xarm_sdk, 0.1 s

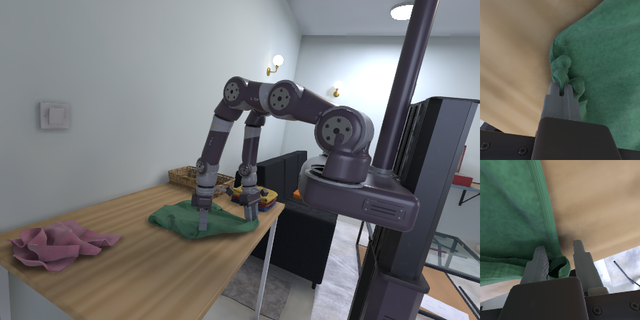R 338 -139 24, -26 1 -97, -25 -97 6, 34. L 452 80 47, -6 3 -100, 50 -86 -6, 4. Base. Camera 70 758 463, 37 -91 -19, -91 -40 14
right.set_servo_cartesian([337.6, -139.4, 23.6, 176.7, 14.4, -15.2])
right.set_gripper_position(305)
left.set_servo_cartesian([451.7, 79.6, 47.3, -176.8, 2.3, 30.2])
left.set_gripper_position(32)
base.move(0.0, 0.0, 0.0)

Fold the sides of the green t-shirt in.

right.set_servo_cartesian([337.6, -139.3, 23.6, 176.6, 14.4, -15.2])
right.set_gripper_position(407)
left.set_servo_cartesian([451.7, 79.7, 47.4, -176.7, 2.3, 30.2])
left.set_gripper_position(34)
base.move(0.1, 0.0, 0.0)
